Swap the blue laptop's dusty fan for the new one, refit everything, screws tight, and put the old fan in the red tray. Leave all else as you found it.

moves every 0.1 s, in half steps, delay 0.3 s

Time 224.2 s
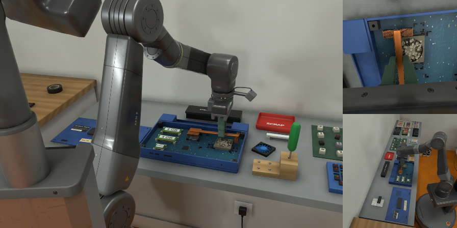C528 R534643476500600500466500406011e477535422

R437480578
R433494583501498502500
R433500583
R434500581
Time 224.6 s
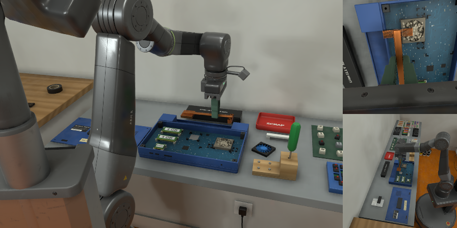C528 R528628484500600500466500406011e472533420

R434498581501500502500
R434498581
R434498581
R434498581
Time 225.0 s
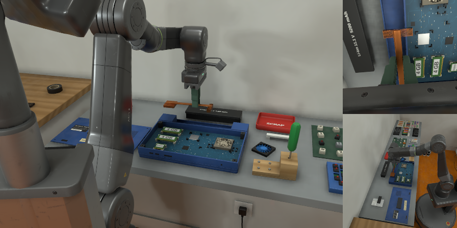C528 R513628502499600500466500406011e468536428

R434500581501500502500
R439508578
R451540558
R469572538
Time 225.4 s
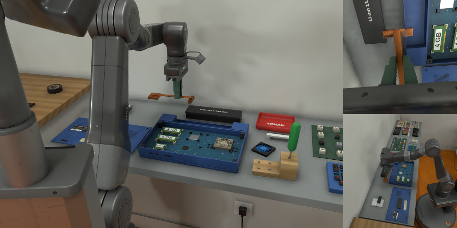C528 R498628520499600500466499406011e464540439

R486586517
R495584503
R499566498
R500542498
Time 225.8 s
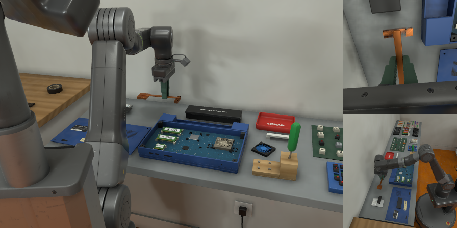C528 R487637534498600500466499406011e461548451

R500518498
hold
hold
R499498498
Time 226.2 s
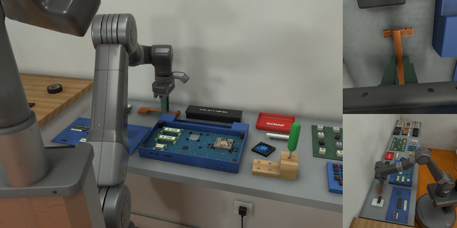C528 R487652535498600500466500406011e462552456

hold
hold
hold
R501498496
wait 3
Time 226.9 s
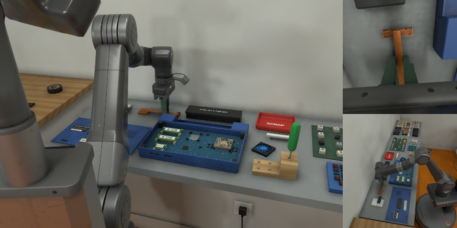C528 R487653535498600500466500406011e462552456

R498498500500500500521
hold
hold
R500498498
hold
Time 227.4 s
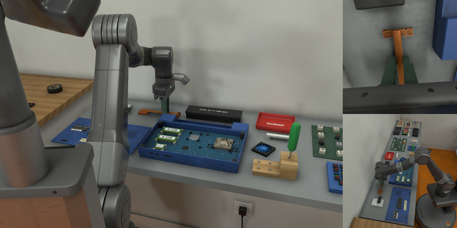C528 R487653534498600500466500406011e462552456

hold
R499490498
R499472498
R500446498
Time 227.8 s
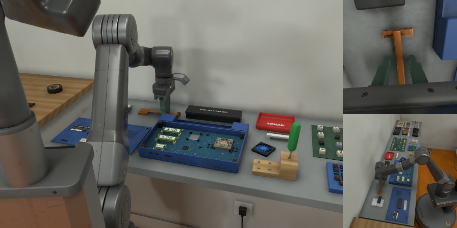C528 R487653534498600500466500406032e462552456

R500420498
R510414482
R531428456
R548452433
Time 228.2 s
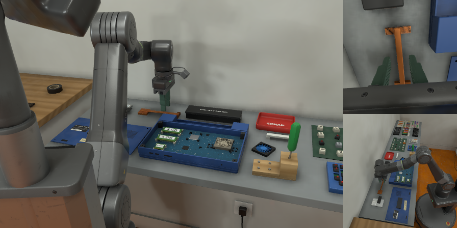C528 R487644534498600500466500406032e461550454

R559478421
R563494416
R563498414
R564498412499500498500
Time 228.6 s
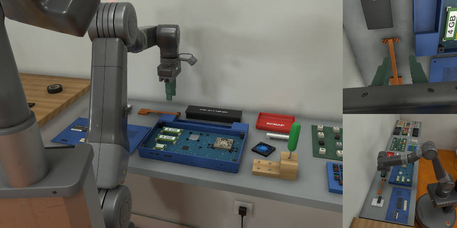C528 R495631524498600501466500406032e463543444

R564498412
R563496414
R563496414
R563496414499500498500
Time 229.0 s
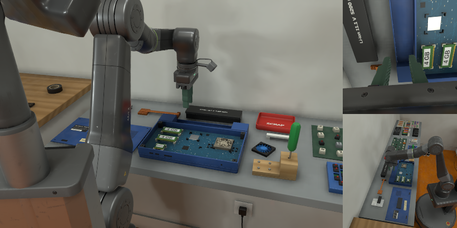C528 R510631505498600500466500406032e468537432

R563496414
R561498416
R558498419500502498500
R547498433
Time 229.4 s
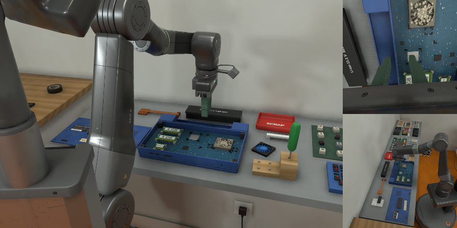C528 R523630489499600500466500406032e471534422

R533496454499500498500
R519498474
hold
R499498498
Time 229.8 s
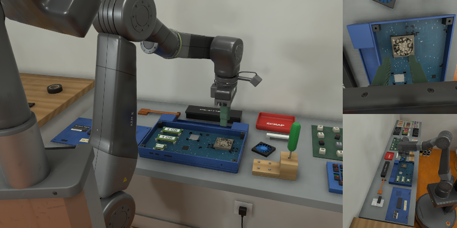C528 R537630471499600501466500406032e474532415

hold
hold
hold
hold
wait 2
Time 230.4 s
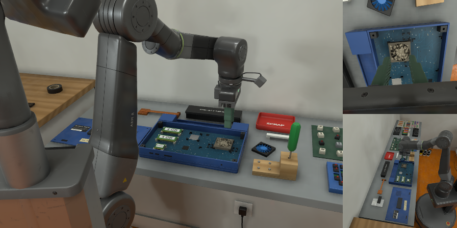C528 R539630469500600500466500406032e475532414

R493512503500500500540
R489524504
R487530503
R489530502
R489532502
R489532502
R491534502
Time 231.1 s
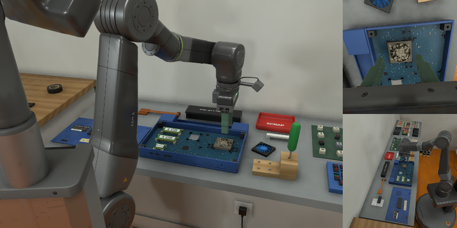C528 R537635470500600500466500406066e475532416

R494532501
R496530499
R498528500
R498524500
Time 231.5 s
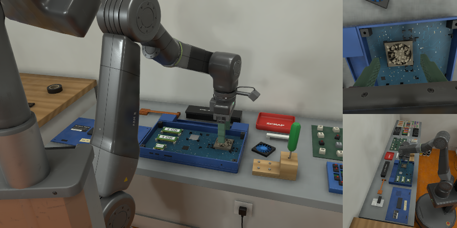C528 R535641470500600500466500406072e477533419

R498518500
R499508498
hold
hold
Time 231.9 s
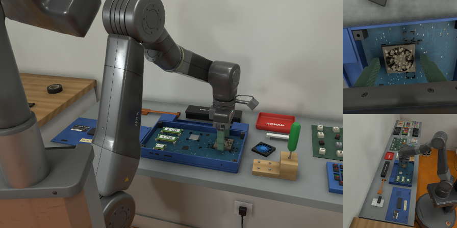C528 R535649470500600500466500406072e479535421

hold
R498498500500500500496
hold
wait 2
R498500500500500500496
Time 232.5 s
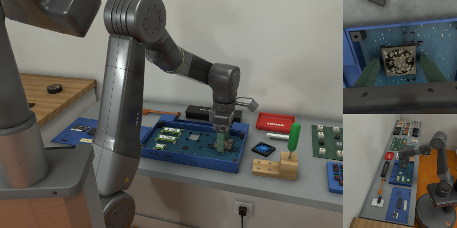C528 R535650470500600500466500406072e479535422

hold
R498498500500500500496
R499498498
R499498498500500498496
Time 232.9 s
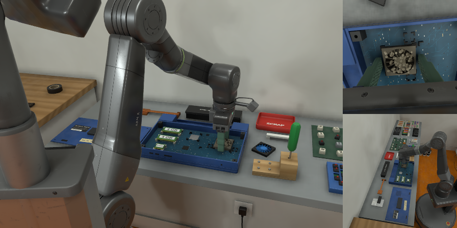C528 R535650470500600500466500406064e479535422

hold
R498498500500500500496
hold
R498500500500500500496
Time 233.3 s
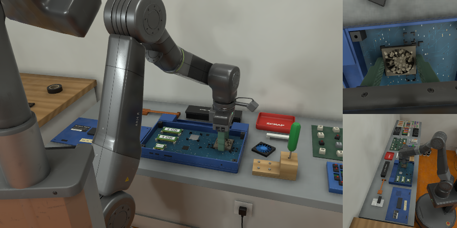C528 R535650470500600500466500406056e479535422

R499500498500500500505
R499490498
R498472500
R501448502502496500500
R509426506502490500500
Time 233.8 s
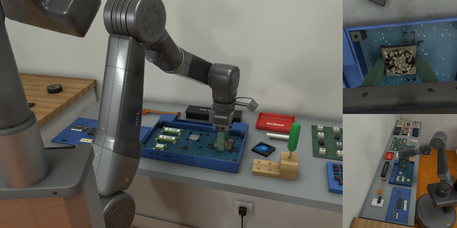C528 R535650470500600500466500406055e479535422

R529430517500476500500
R552456533498458500500
R568484545500444500500
R571498547500440500500
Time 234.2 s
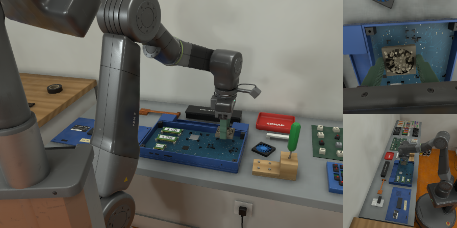C528 R537637471500600500472500404055e477533418

R572502546500440498500
R572504546500440498500
R572502546500440500500
R570502545500440500500
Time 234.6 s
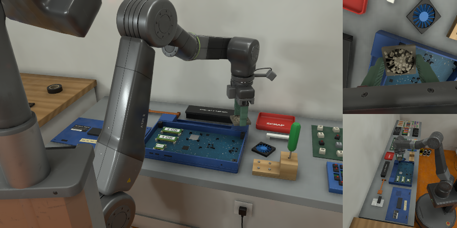C528 R552634481500600499513500401055e485538426

R570502545502438499500
R570502545502438499500
R570502543500440498500
R568502543500442500500
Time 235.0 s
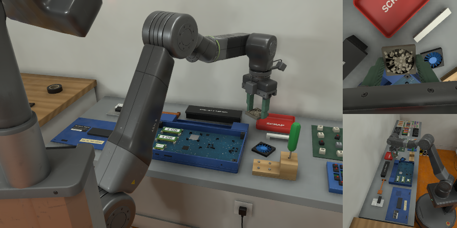C528 R568635492500600499557500418055e496549436

R559502538500450500500
R543502527500462498500
R523498514502478499500
R509496504
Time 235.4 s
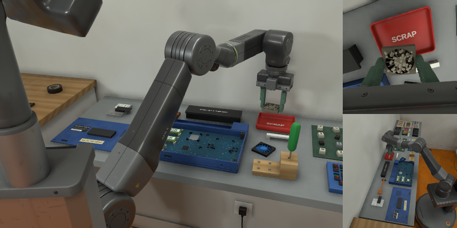C528 R583636502499600499587500451055e508563446

R500496500500498498500
hold
R498498500500500500500
hold
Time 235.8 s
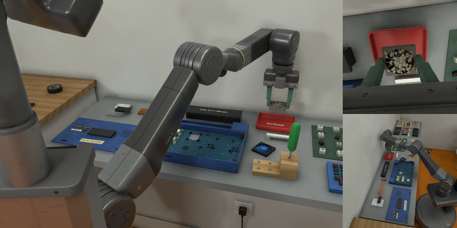C528 R588636506500600500593500464055e513572450

R499498498
hold
hold
R499496498
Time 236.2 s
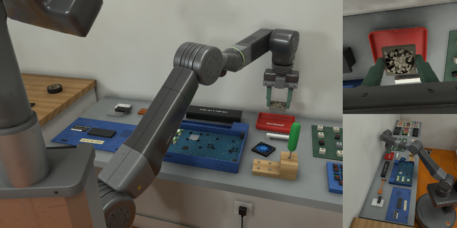C528 R588636506500600500593500464055e513572451

hold
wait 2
R495514497
R495530495500498500500
R495548495500496500500
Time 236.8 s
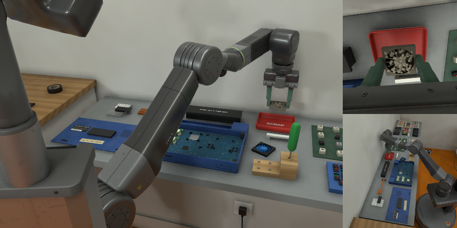C528 R588636506500600500593500464055e513572450

R495558495
R497552495
R497538497
R499526498
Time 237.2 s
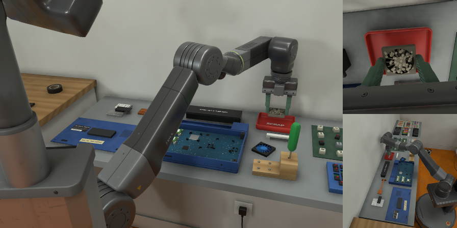C528 R587644505500600500594500466055e513572450

R498516500
R499506498
hold
hold
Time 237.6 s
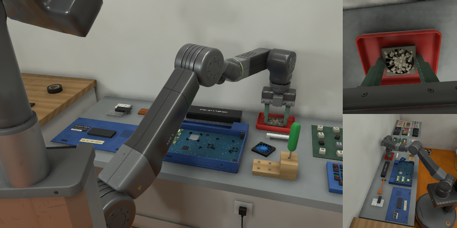C528 R587653505500600500594500466055e514573451

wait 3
R498500500
hold
hold
R499500498500498500513
hold
R499500498500500500500
hold
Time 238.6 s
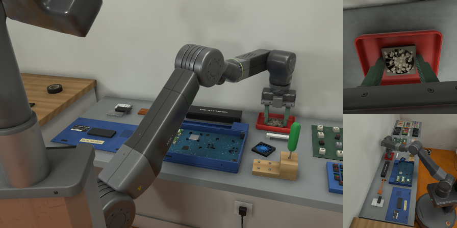C528 R587653505500600500594500466055e514574451

hold
hold
R498488500
R498474500
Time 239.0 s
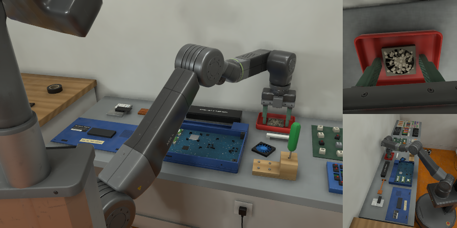C528 R587654505500600500594500466068e514574451

R498452500
R499428498
R493420488500504500500
R483422469500512500500
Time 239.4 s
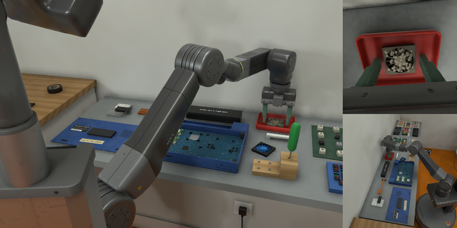C528 R587651505500600500594500466068e514573451

R472442446500520500500
R460476425500526500500
R454498415500530500500
R453504413500532500500
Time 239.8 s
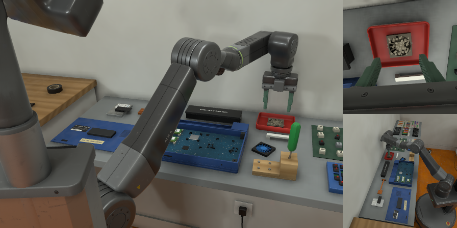C528 R586635502500600500593500462068e511567447

R456506416500530500500
R459506421500528500500
R466502435500524502500
R476500455500518502500
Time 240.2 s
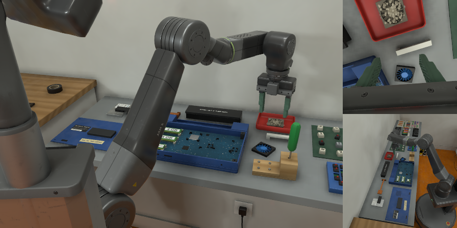C528 R577633484500600500582500443068e502551434

R485502476
R492500490498502500500
hold
R498498500500500500500
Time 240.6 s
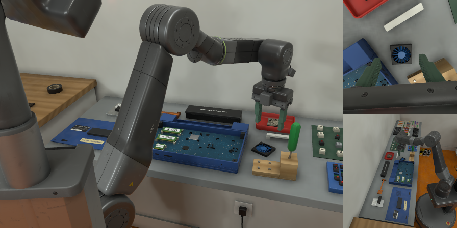C528 R570634470500600501570500429068e496543425

hold
R497506495500500500504
R494522492
R490536491
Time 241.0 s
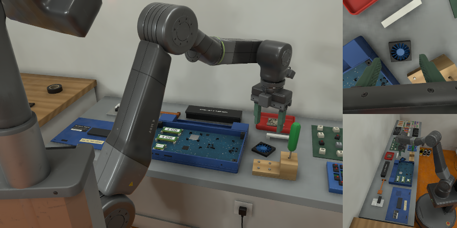C528 R569634469500600500569500428068e495542424

R488542489
R488544489
R492546492
R495542497
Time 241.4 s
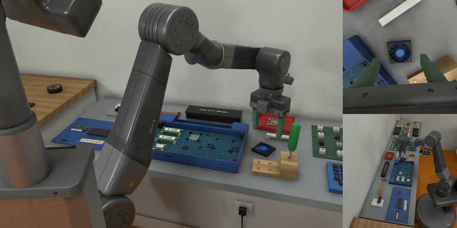C528 R568641468500600500569500428072e496542425

R497532497
R499524498
R499520498
R498514500
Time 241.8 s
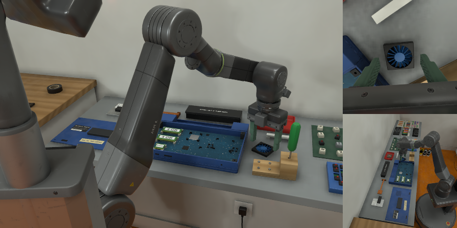C528 R567650466500600500569500428072e498544426

hold
hold
hold
R498498500500498500496
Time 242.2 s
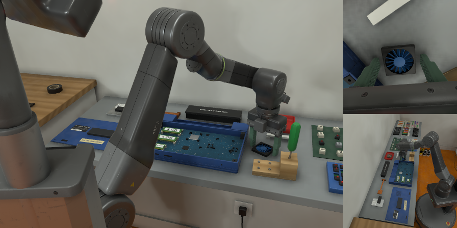C528 R567654466500600500569500428072e499545428

hold
hold
hold
R499498498500502500496
hold
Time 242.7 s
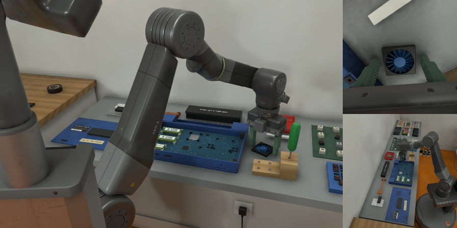C528 R567654466500600500570500429068e499546428

R499498498500500498496
hold
R498498500500500500496
hold
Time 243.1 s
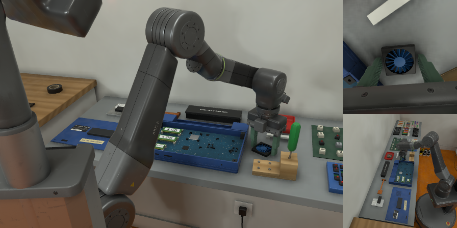C528 R567654466500600500569500428060e499546428

R498500500500500500496
hold
R498490500500500500496
R498470500500500500505
R499442498
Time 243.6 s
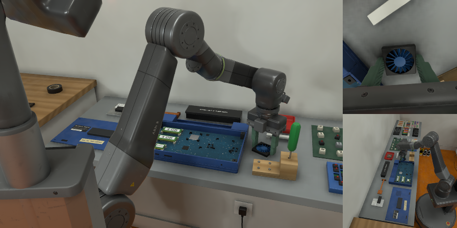C528 R567654466500600500569500428055e499545428

R499416498
R488412499500510500500
R469422503500530500500
R451446507500548500500
